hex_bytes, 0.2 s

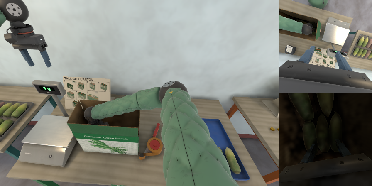R -272 817 456, 0 100 -7, -5 -7 -100, 65. L -446 298 510, 0 100 -7, -100 0 5, 70. Base. Camera 915, 2 68 74, 100 -2 0

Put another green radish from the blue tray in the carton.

85782057F80080080068E8008008008008008005C4800800800
